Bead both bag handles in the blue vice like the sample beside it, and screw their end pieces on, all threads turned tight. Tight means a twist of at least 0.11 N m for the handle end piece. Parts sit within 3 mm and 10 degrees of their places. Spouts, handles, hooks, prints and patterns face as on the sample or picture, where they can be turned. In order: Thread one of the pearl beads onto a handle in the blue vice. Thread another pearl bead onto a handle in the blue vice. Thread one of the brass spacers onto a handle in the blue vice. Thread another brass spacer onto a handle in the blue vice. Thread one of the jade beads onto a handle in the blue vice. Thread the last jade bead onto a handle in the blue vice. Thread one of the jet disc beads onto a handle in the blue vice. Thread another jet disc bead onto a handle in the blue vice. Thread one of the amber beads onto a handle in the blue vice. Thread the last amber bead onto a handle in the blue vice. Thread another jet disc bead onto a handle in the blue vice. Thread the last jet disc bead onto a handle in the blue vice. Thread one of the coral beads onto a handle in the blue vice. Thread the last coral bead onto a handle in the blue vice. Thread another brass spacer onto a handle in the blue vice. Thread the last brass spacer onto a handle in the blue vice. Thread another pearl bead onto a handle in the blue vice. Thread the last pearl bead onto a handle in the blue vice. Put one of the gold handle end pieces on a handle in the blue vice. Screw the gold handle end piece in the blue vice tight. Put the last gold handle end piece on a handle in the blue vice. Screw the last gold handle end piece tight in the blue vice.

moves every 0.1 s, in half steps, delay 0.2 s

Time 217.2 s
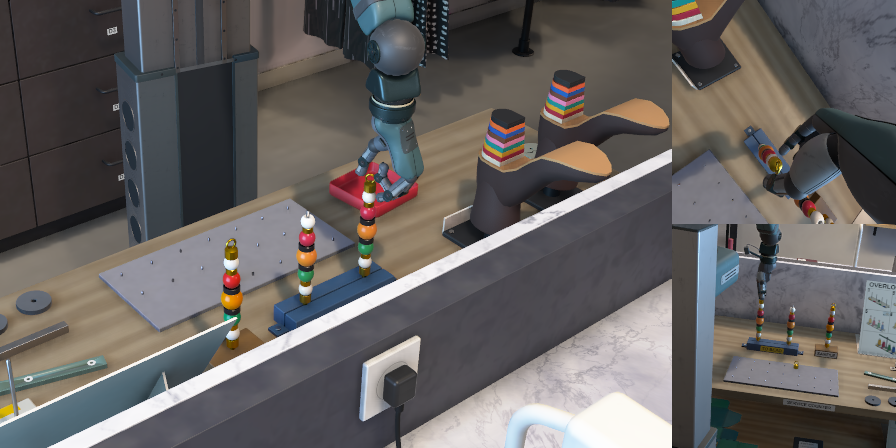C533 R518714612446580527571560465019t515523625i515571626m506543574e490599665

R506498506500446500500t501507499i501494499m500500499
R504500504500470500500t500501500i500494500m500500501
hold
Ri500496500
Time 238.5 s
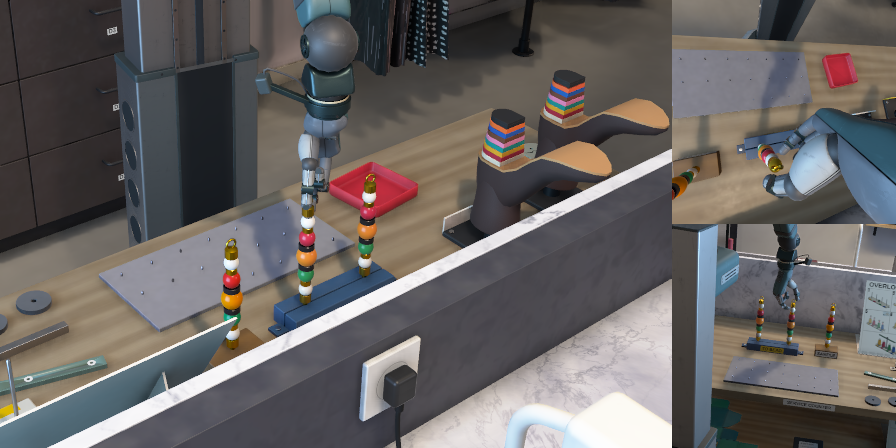C533 R494713595497580440504560580018t515524624i515570625m506543574e477590661

R498500502502486500500t500502500i500498500
R500500500t501506498i501494498m500500498
R500500500500500500500t501509497i501492497m500500497
Rt501507498i501495498m500500497
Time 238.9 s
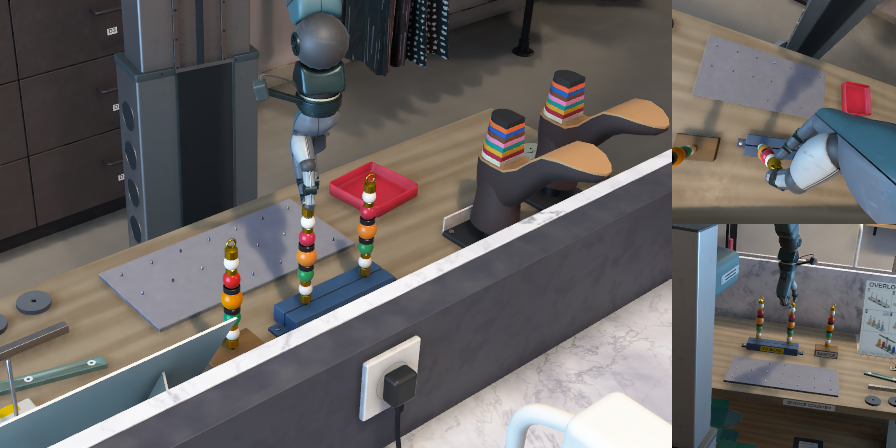C533 R494713595509580441488560579008t515529625i515562626m506543574e476589661

Rt500503499i500499499m500500497
R500500500500502500500t501503499i500499499m500500497
R502500502500516500500t501506499i500496499m500500497
R504500502500532500500m500500497
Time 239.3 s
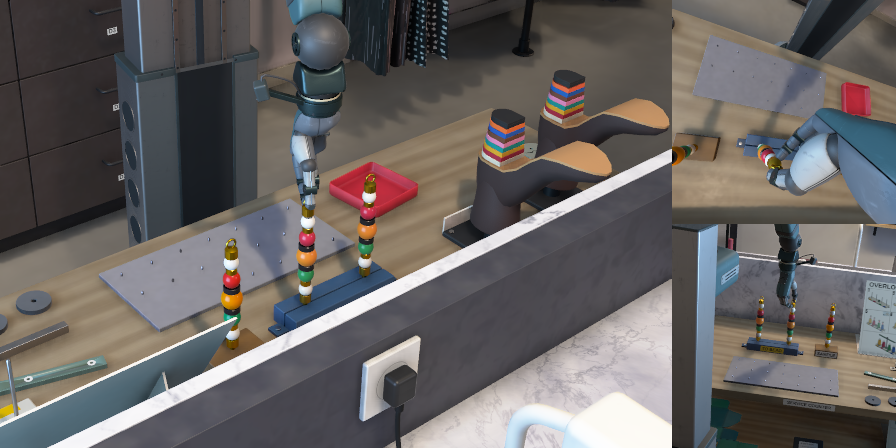C533 R494713595509580441488560579006t515531624i516560624m506544570e476590661

R508500500500556500500m500500497
R512500498500580500500t502507498i501496499m500500497
R514500496500596500500t502509498i501495499m500500497
R514500494500604500500i501494499
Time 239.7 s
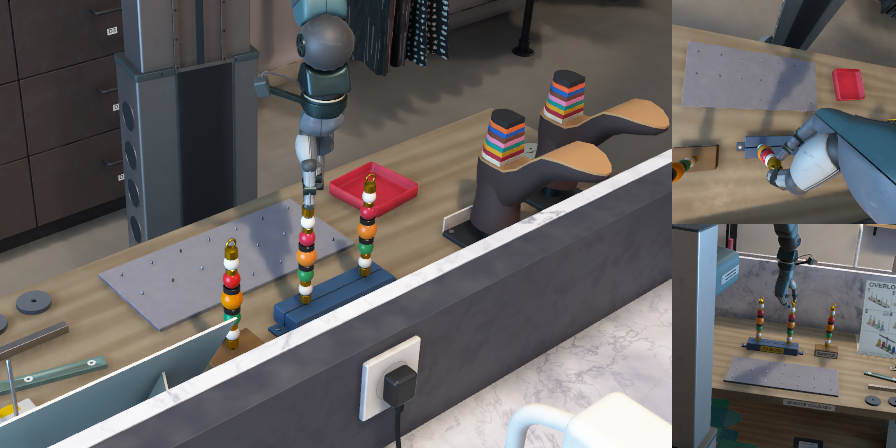C533 R494713595490580441513560579006t514531624i516560624m506544566e478592661

R514500490498610500500t502510497i501493498m500501498
R510500488498612500500t502512496i501492497
R508500486498612500500t502514496i501491497m500501499
R506500484500614500500t503515496i501490497
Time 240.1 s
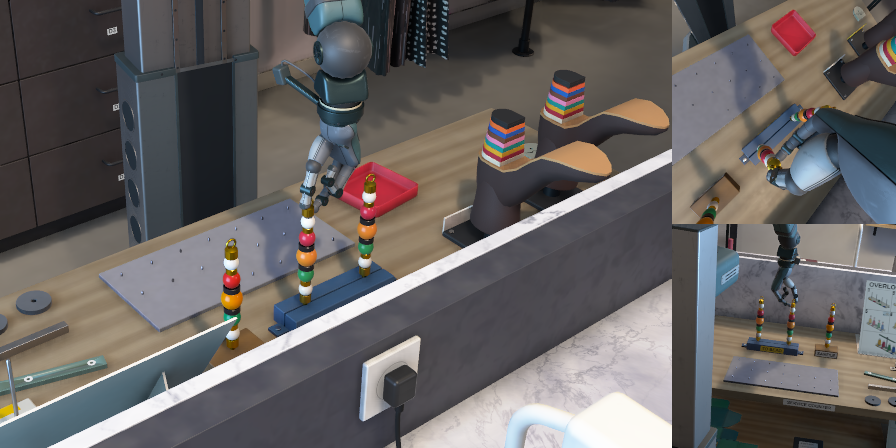C533 R496713594451580465564560547005t515531624i516559624m506544563e479600660

R502500482500616500500
R498500482498618500500
R494500484498618500500t504515495i502491497
R492500486498618500500
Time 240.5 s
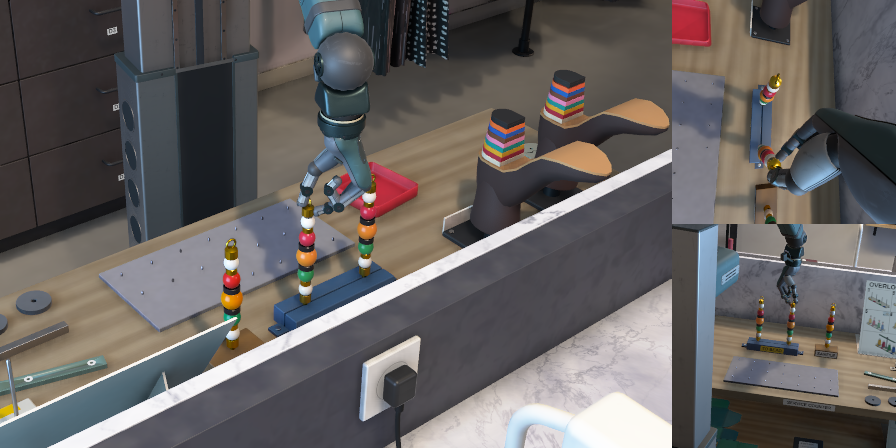C533 R496713592441580513578560484005t514531624i516558624m506545563e477610658

R488500488500620500500
R486500490500620500500
R486500494500618500500
R486500498500618500500
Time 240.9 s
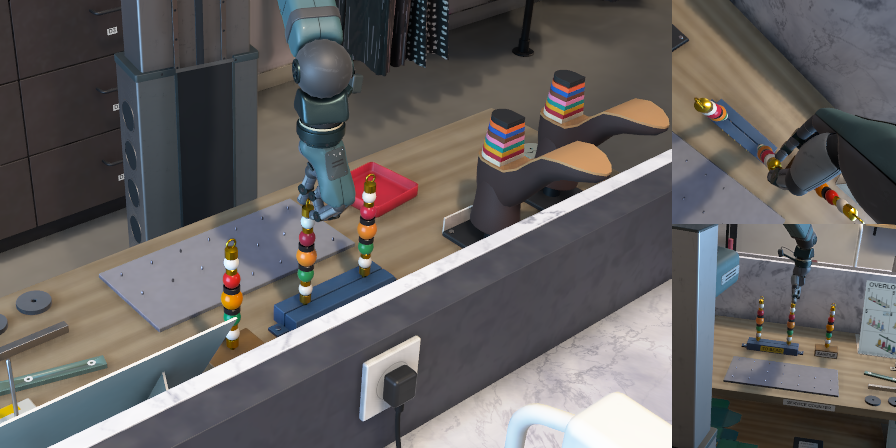C533 R494714591472580554537560429005t513531624i517558624m506545563e472612656

R484500502500618500500
R486500504500618500500t507515496i501491497
R488500508500616500500
R490500510500614500500
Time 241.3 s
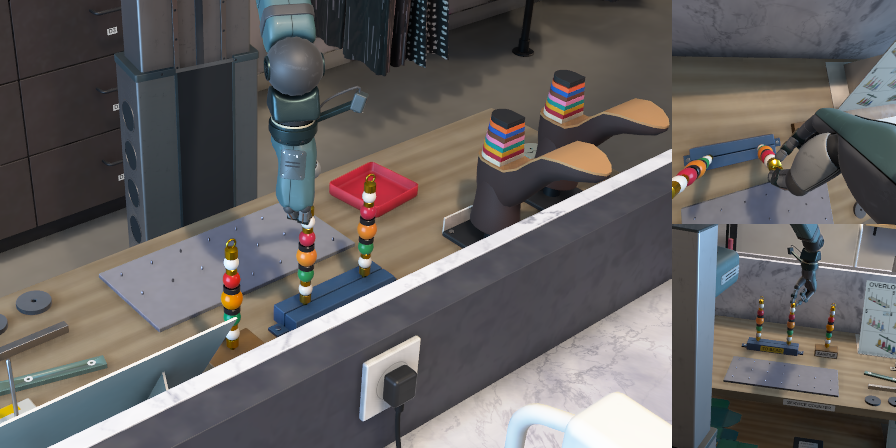C533 R493714591523580556470560426005t513531624i517558624m506545563e468603656

R492500512502610500500
R496500512502610500500
R498500514500608500500
R502500514500608500500
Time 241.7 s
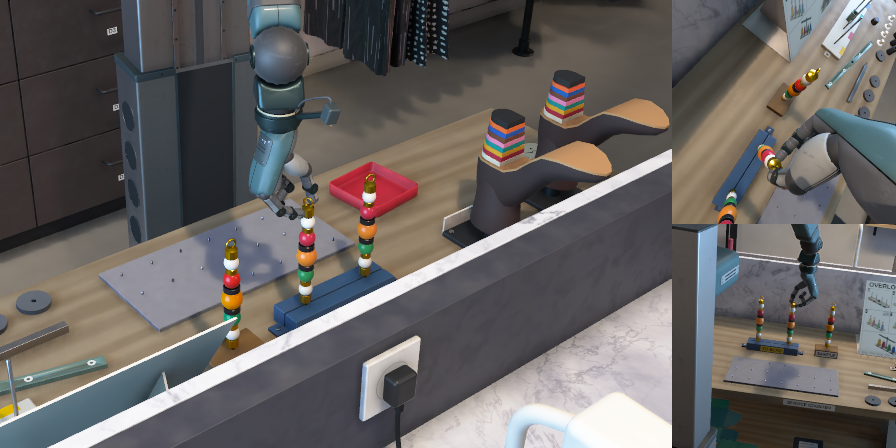C533 R492713593554580527429560464005t514532624i516558624m506545563e468596657

R504500512502606500500
R506500512502604500500
R508500510500598500500
R508500508500588500500
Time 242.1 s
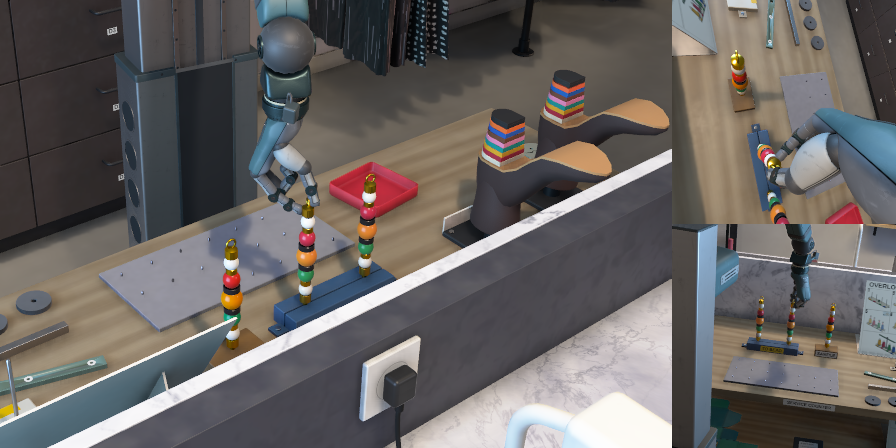C533 R492713594555580475427560533005t515532624i516559625m506545563e471589659

R506500504500568500500
R504500502500546500500t503511497i501493498
R502500498500522500500t501504499i500498499
R500500494t500499500i500501500
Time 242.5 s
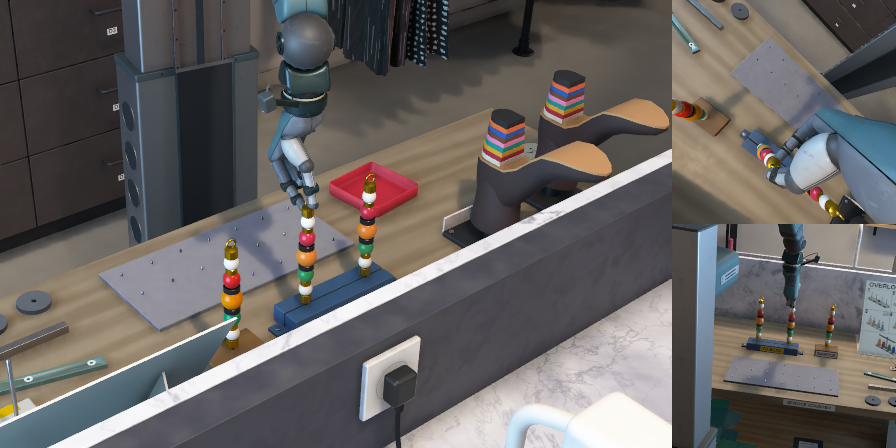C533 R493713595532580450457560567005t516532624i516559625m506545563e474588660

Rt500497500i500503500
R500500496498500500500t500495500i500504500
Rt500491500i499509500m500499505
Rt500493500i499510500m500499506
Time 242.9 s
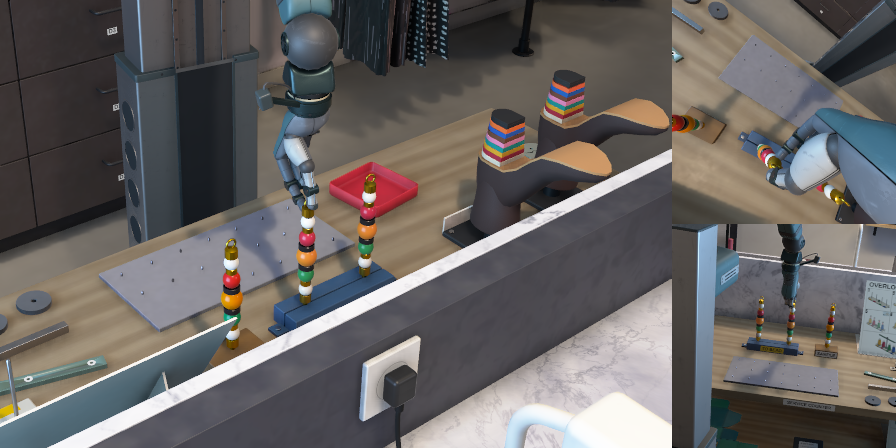C533 R493713595529580448461560570009t515530624i516562625m506545563e474589660

Rt500496500m500500506
Ri500502500m500500506
Rm500500505
Rm500500504
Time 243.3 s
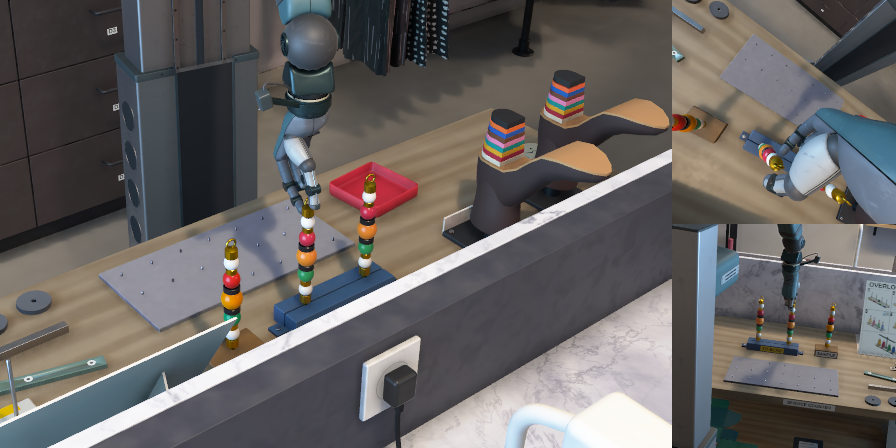C533 R493713594529580448461560570021t515523624i515572625m506544569e474589660

R498500500500488500500
R498500498500472500500
R494500496500448500500
R492500494500426500500
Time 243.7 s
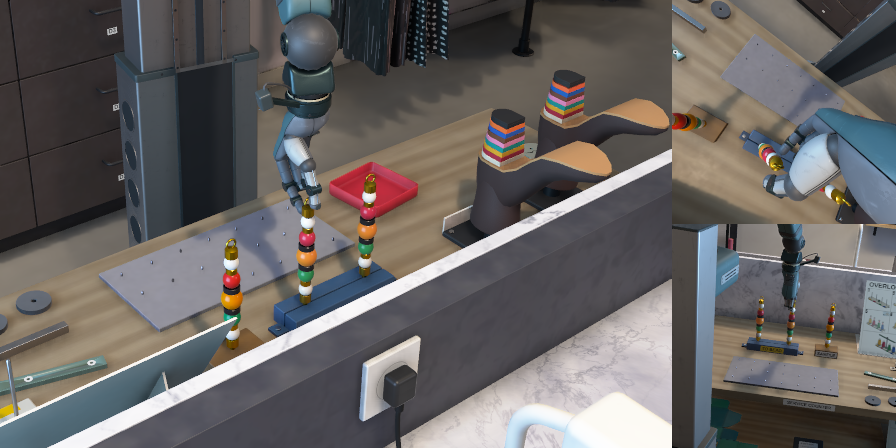C533 R493713594531580449459560569021t515522624i515571625m506544574e474589660

R492500490500410500500
R494500488500400500500
R496500488500396500500
R498500488500394500500
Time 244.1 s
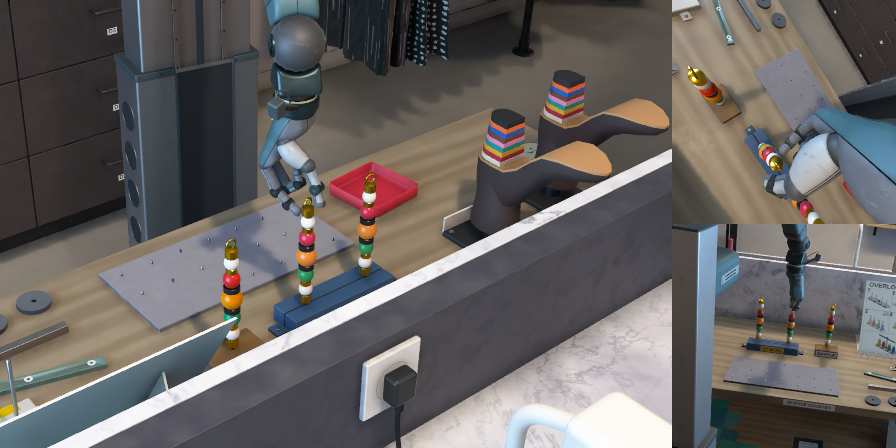C533 R493713593555580475428560534021t515522624i515571625m506544574e470590658

R500500486500394500500
R504502488500392500500
R506500488498390500500
R508500490498388500500
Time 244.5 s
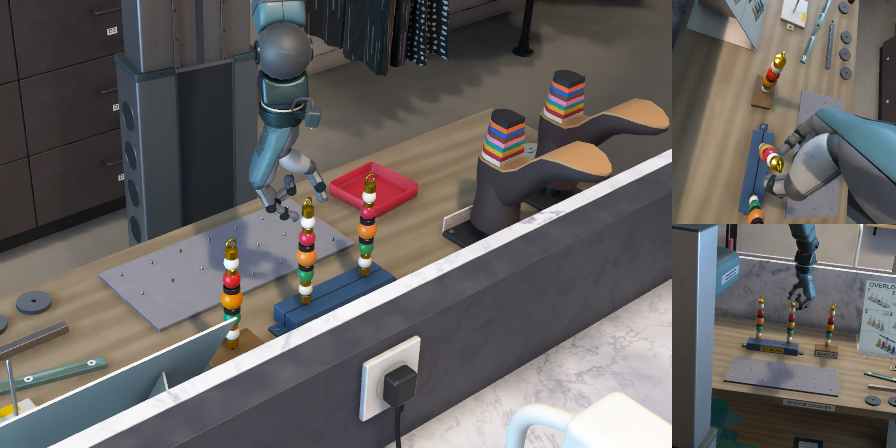C533 R493714592556580521425560473021t515522624i515571625m506544574e468596657

R510500492500386500500
R512500492500386500500
R514500496500384500500
R514500500500382500500
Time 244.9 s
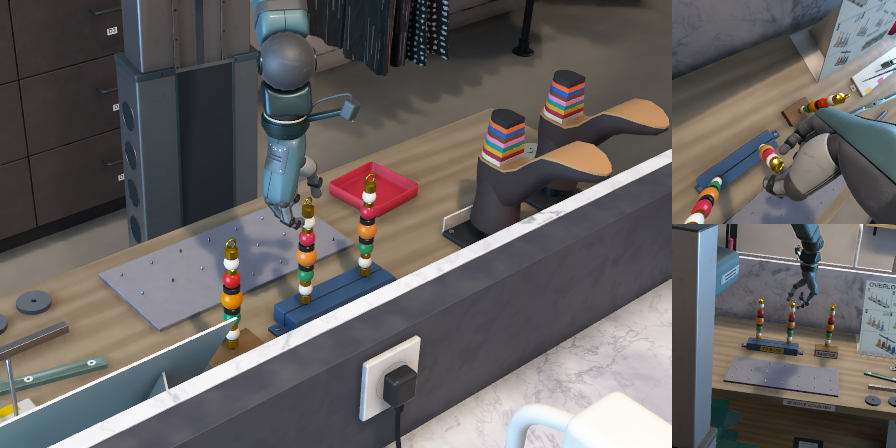C533 R494714592523580556469560426021t515522624i515571625m506544574e469605656

R514500502500382500500
R514500504500382500500
R512500508500382500500
R510500512500382500500
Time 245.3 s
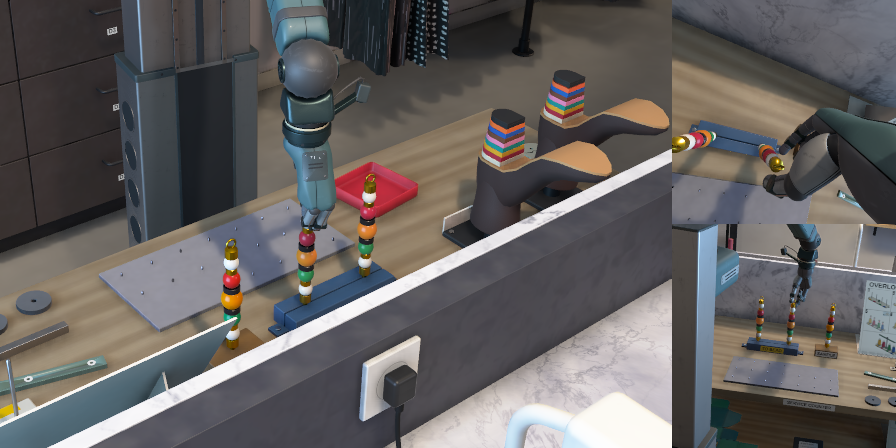C533 R495714592473580554536560429021t515522624i515571625m506544574e473611657

R508498514500382500500
R504500514500382500500
R500500514500384500500
R498500514500386500500
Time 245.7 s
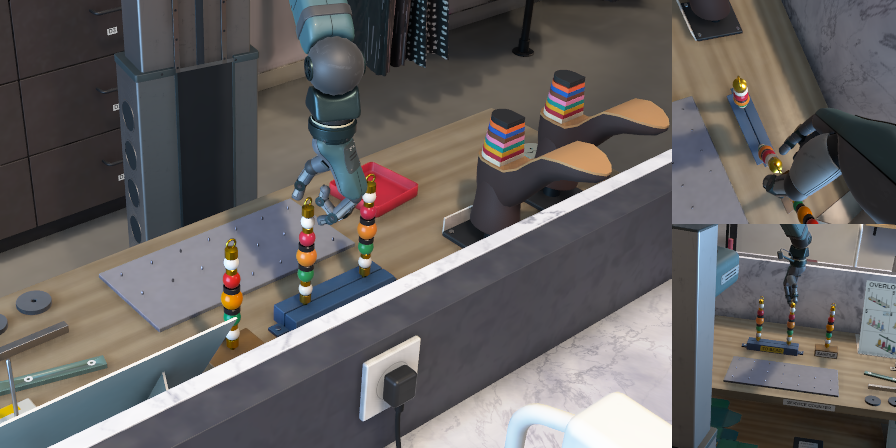C533 R495714593443580520575560474021t515522624i515571625m506544574e477609658

R496498512500386500500
R494498512500388500500
R492500510500390500500
R490500508502392500500
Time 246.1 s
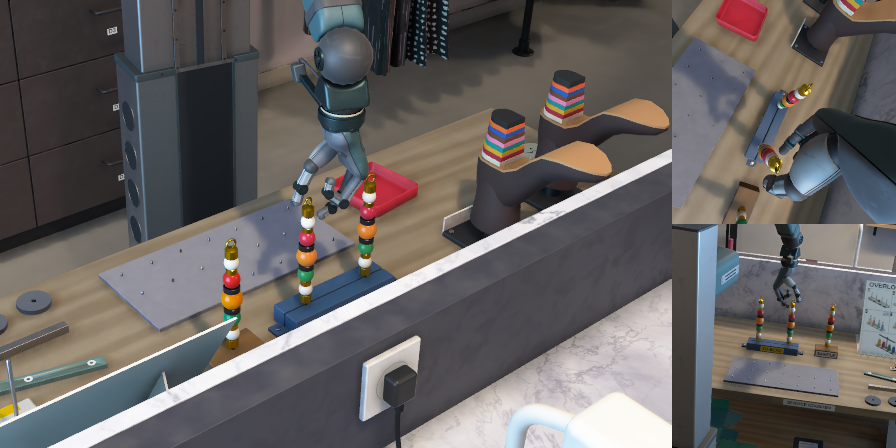C533 R495714593451580465565560546021t515522624i515571625m506544574e479597660

R488500506502396500500
R488500504500406500500t500503500i500499500
R490500504500426500500t500511500i500490500
R494500504500450500500t500511500
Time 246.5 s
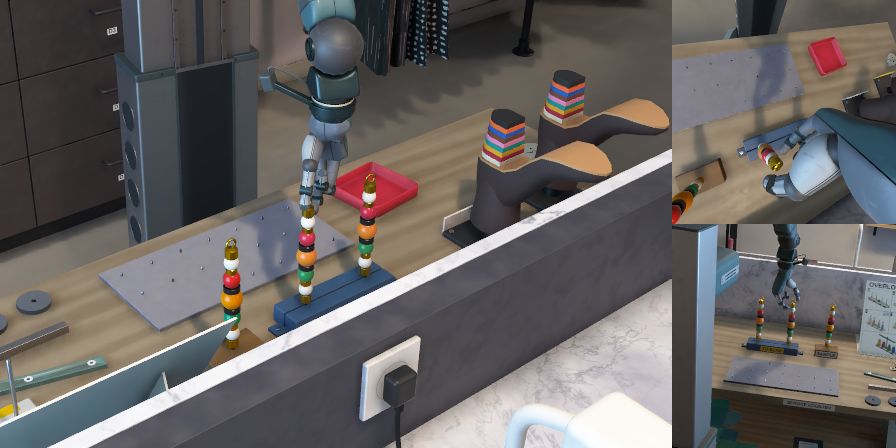C533 R494714594490580441514560579020t515522624i515571625m506544574e477591660

R496500504500472500500t500503500i500493500
Rt500501499i500500499
R500500502t501506498i501497499m500500497
Rt501510497i501494498
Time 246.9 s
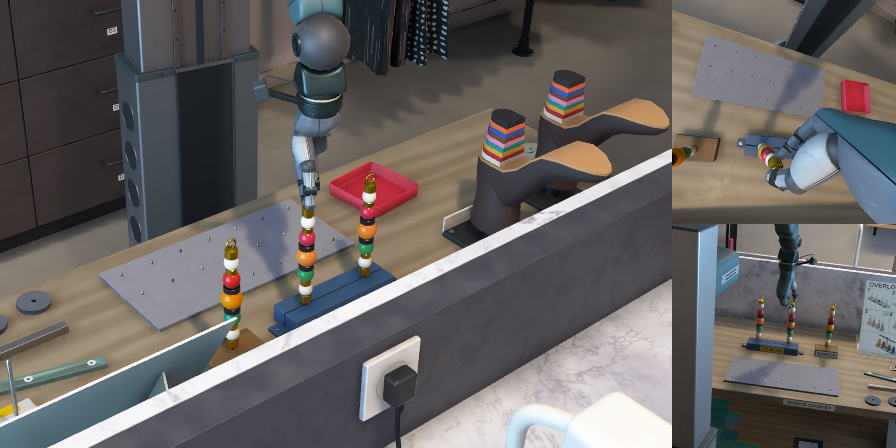C533 R494714595509580440488560579009t515530625i515563625m506544574e476590661

Rt501510497i501494498m500500497
Rt501510497i501493498m500500497
Rt502511497i501492498m500500497
R500500502500512500500m500500497
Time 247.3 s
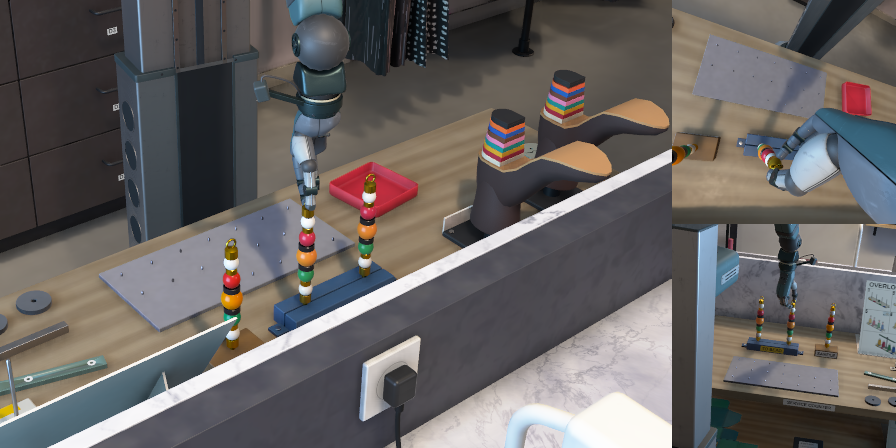C533 R494714595509580441488560579006t515531623i516561624m507544571e476590661

R502500502500528500500t502513496i501490497m500500497
R508500502500554500500t503514496m500500497
R510500500500576500500m500500497
R512498496500594500500m500500497
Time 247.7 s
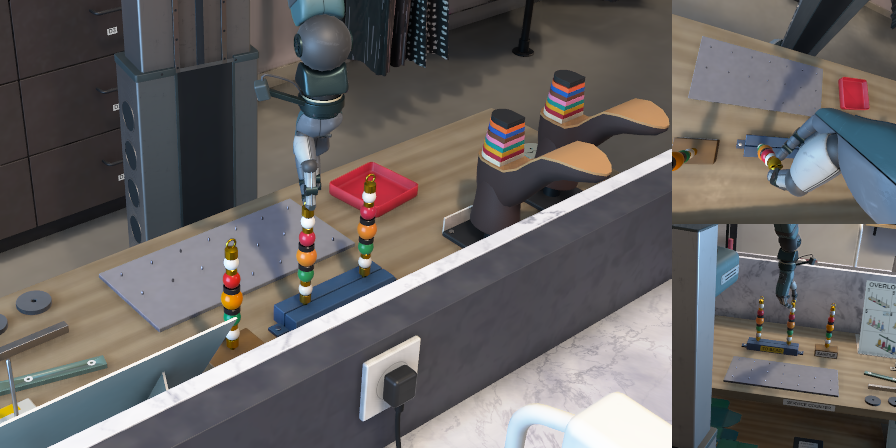C533 R494714595501580440499560580005t514532623i516559624m507544567e477591661

R512498494498604500500t505512497
R510500492498610500500t504510498i501494498m500501498
R508500490500614500500t503504500i500499500m500501500
R506500488500616500500t504502500i500501501m500500502
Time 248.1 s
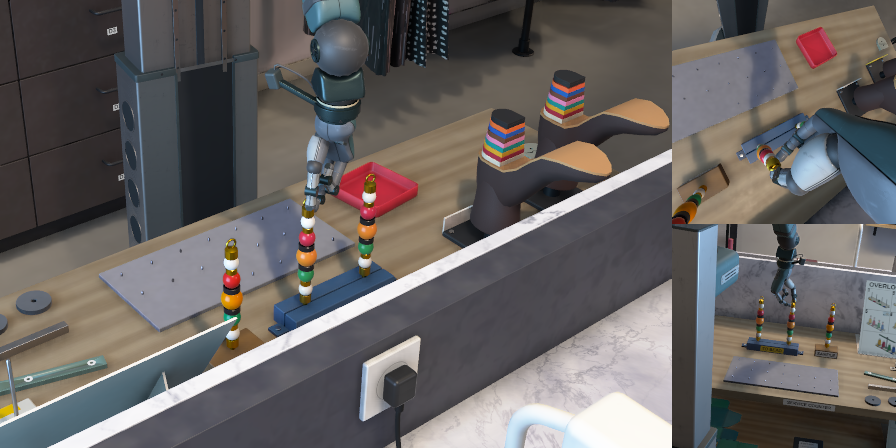C533 R496714594462580453550560562000t512535623i516557623m507544564e479597660

R504500486498616500500t505504499i500499500m500499504
R500502484498618500500t505505499
R498502484498618500500m500499503
R494500486500620500500
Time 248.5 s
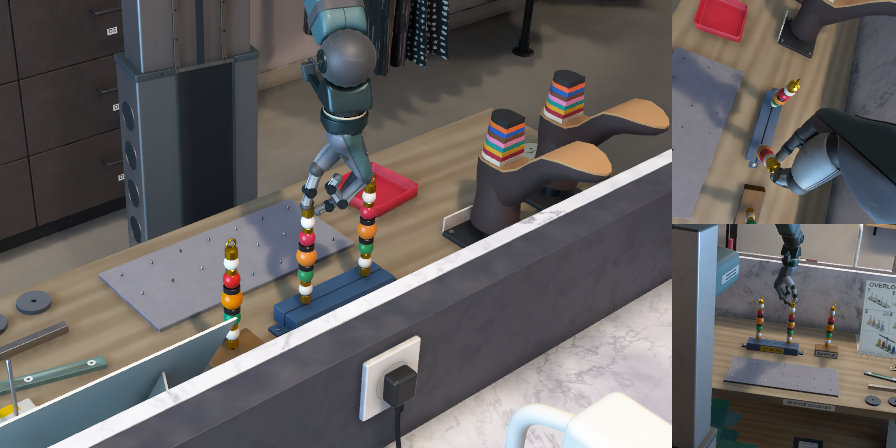C533 R496713593440580491579560513003t511534623i516558624m507544565e479604659

R492500488500620500500
R488502490498620500500
R486500492498622500500
R486500496500622500500
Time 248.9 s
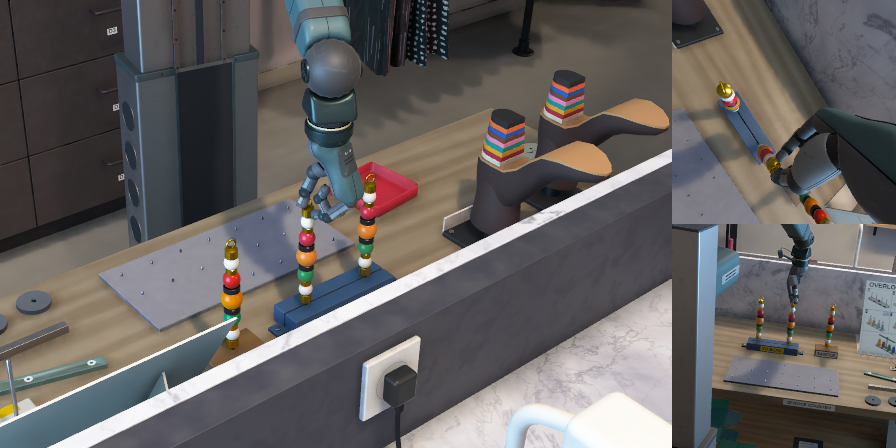C533 R495714591459580544555561442002t510534623i516558624m507543568e474613657

R486500498500620500500
R486500502500618500500
R488500504500618500500
R490500508500618500500
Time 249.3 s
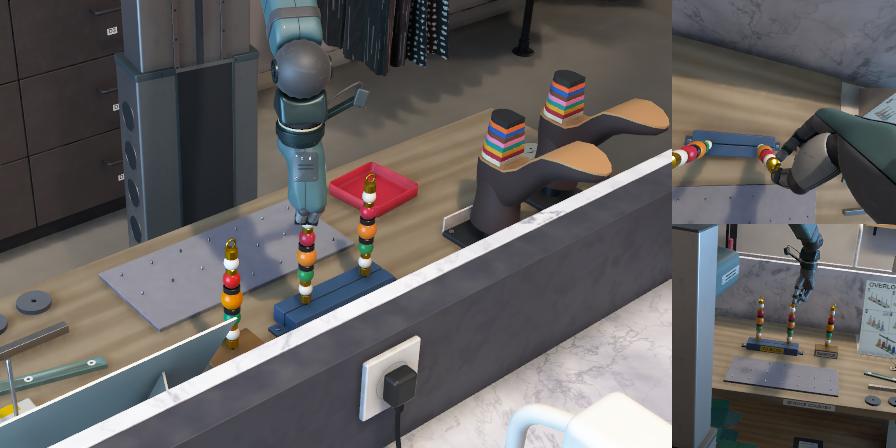C533 R493714591507580560491561421001t510534623i516558624m507543568e469606656

R490500510498616500500
R494500512500614500500
R498500512500612500500
R500500512500610500500
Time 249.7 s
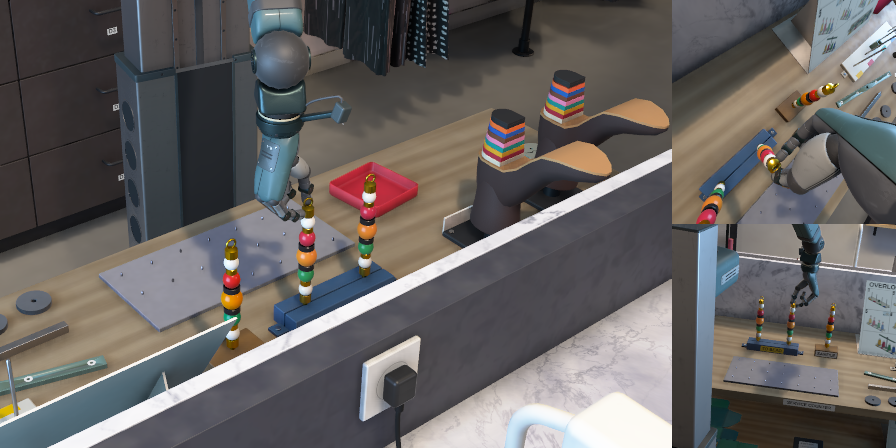C533 R492714592549580534435560454001t510535623i516558624m507543568e468596657

R502500512500608500500
R506500512500608500500
R508500510502606500500
R508502508502600500500
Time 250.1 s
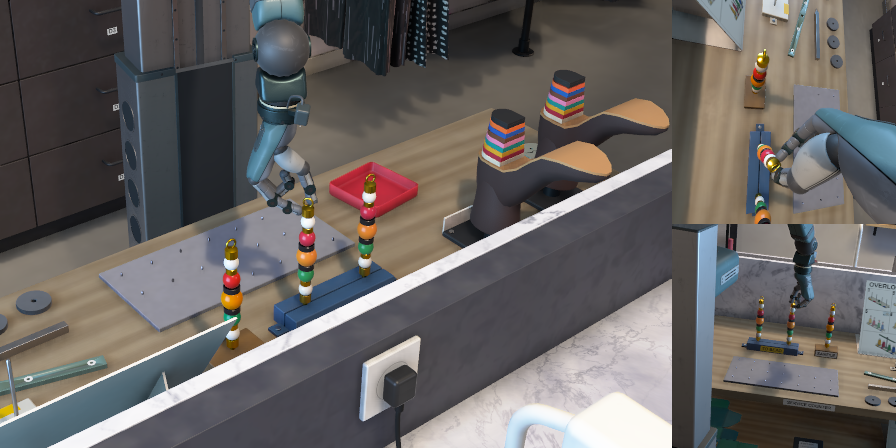C533 R492714594559580489422560514001t510535623i516559624m507543568e470590659

R508500506500594500500
R508500504500574500500
R506500500500552500500
R502500496500528500500t505501500i500501500m499500502
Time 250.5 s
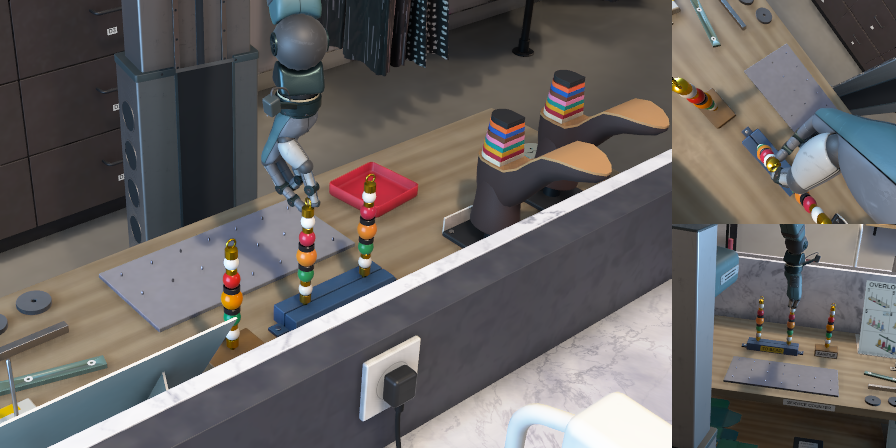C533 R493714595538580453449560562001t511535623i516558624m507543568e473588660

R502500494500512500500t504494501i499506501
Rt504489501i499511501m500501504
Rt504488501i499511501
Rt503491501m500500502
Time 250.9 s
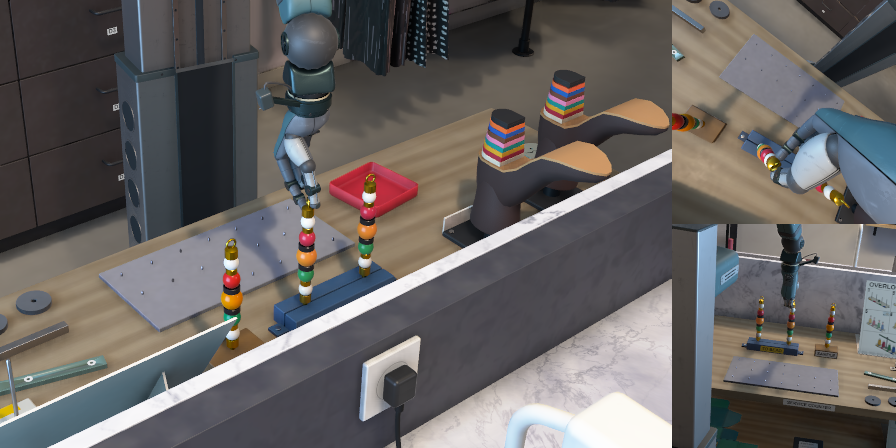C533 R494714595529580448461560570006t512532624i516562624m506543570e474589660

Rt501496500m500500502
R500500500t500499500
Rt500501500
R500500498500494500500i500499500
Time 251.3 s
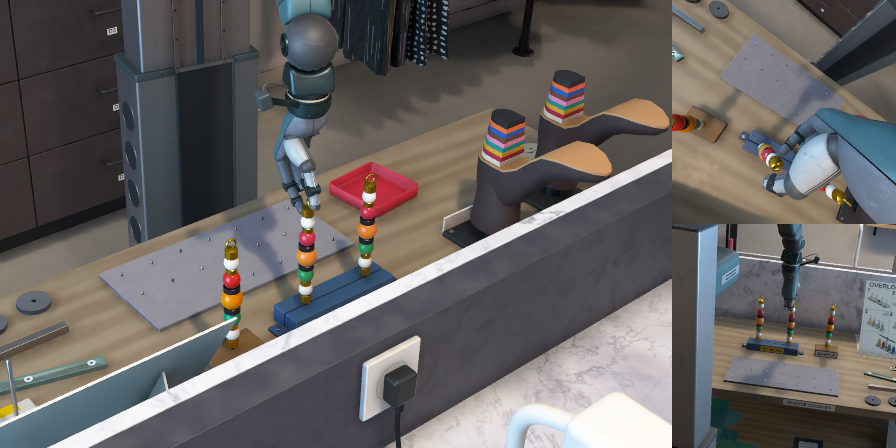C533 R493714594529580447461560570021t515522624i515571625m506544573e474589660

R498500498500480500500
R496500496500462500500
R494500494500438500500
R492500492500418500500
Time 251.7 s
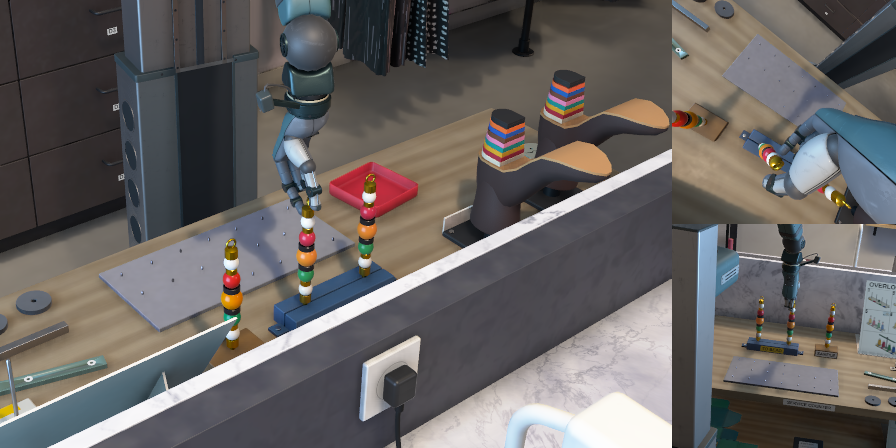C533 R493714594534580451454560566020t515523625i515571625m507544574e473589660

R492500490500404500500
R494500488500398500500
R496500488500394500500
R498498488500392500500
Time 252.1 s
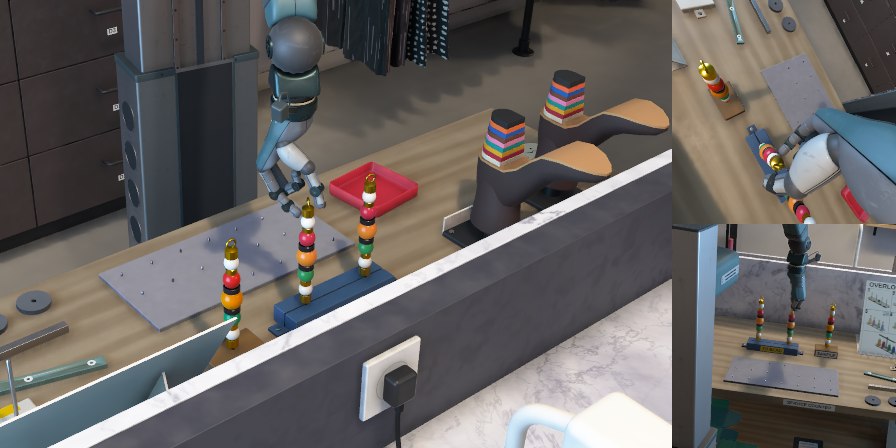C533 R493714593554580475428560534020t515523625i515571625m507544574e471590659

R502500488500392500500
R506500488500392500500
R508500488498390500500
R510500490498388500500
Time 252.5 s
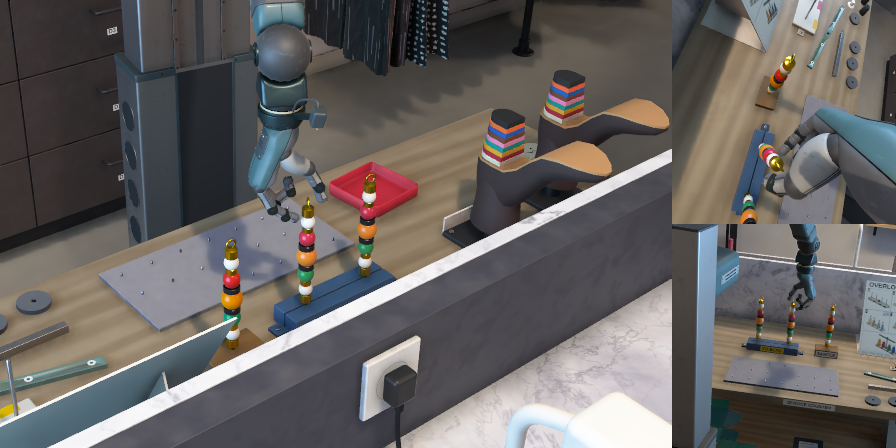C533 R493714592554580527428560466020t515523625i515571625m507544574e468597656

R510500492500386500500
R512500494500384500500
R514500498500384500500
R516500502500382500500
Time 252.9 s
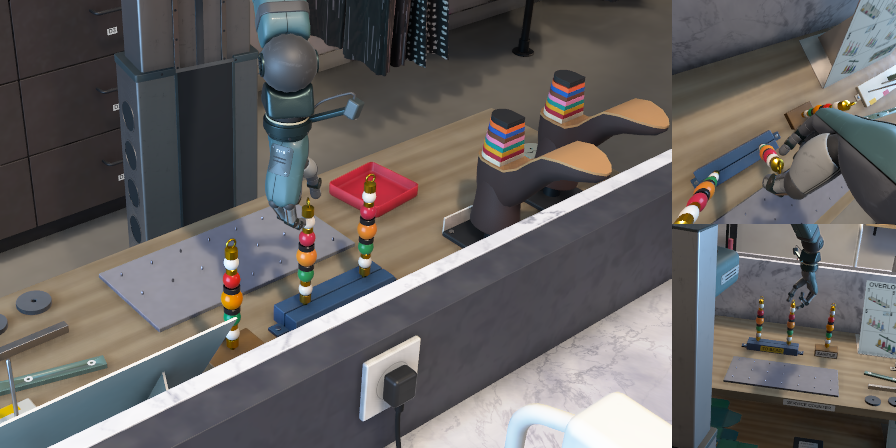C533 R494714592517580558477560424020t515523625i515571625m507544574e470606656

R514500504500382500500
R512500506500382500500
R510500510500382500500
R508500512500382500500
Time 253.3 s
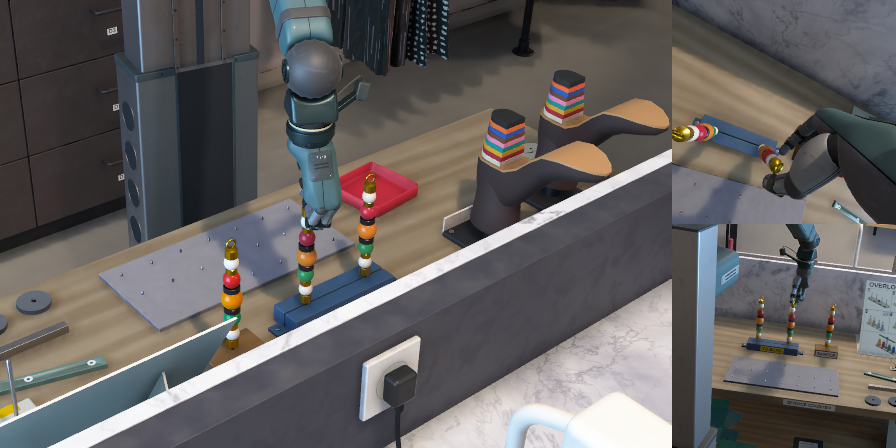C533 R495714592467580550544560433020t515523625i515571625m507544574e474612657

R506500514500382500500
R504500514500384500500
R500498514500384500500
R498498514500386500500
